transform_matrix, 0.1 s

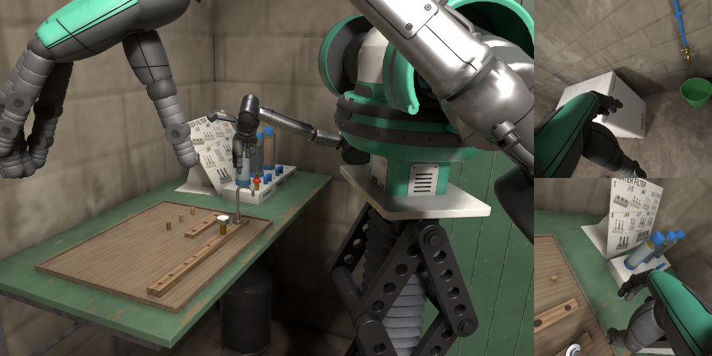R 282 -491 187, 5 0 -100, 2 -100 0, 51, tips 15 13 124, 23 79 126, 7 80 125, -10 40 66, -21 40 59. L 418 426 462, 0 0 -100, -100 0 0, 96, tips 15 12 123, 21 -106 124, 4 -106 125, -13 -107 122, -28 -104 102. Base. Camera 332 748 542, -11 -95 -30, -99 11 1
right matrix: 0.999 0.020 0.047 0.282 0.020 -1.000 0.002 -0.491 0.047 -0.001 -0.999 0.187; gripper: 0.051; thumb: 0.015 0.013 0.124; index: 0.023 0.079 0.126; middle: 0.007 0.080 0.125; ring: -0.010 0.040 0.066; little: -0.021 0.040 0.059
left matrix: 0.000 -1.000 0.000 0.418 -1.000 0.000 0.000 0.426 0.000 0.000 -1.000 0.462; gripper: 0.096; thumb: 0.015 0.012 0.123; index: 0.021 -0.106 0.124; middle: 0.004 -0.106 0.125; ring: -0.013 -0.107 0.122; little: -0.028 -0.104 0.102
base: 0.000 0.000 0.000

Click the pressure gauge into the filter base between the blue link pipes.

right matrix: 0.990 0.124 0.070 0.301 0.123 -0.992 0.009 -0.438 0.071 0.000 -0.998 0.184; gripper: 0.052; index: 0.023 0.080 0.126; little: -0.022 0.040 0.059
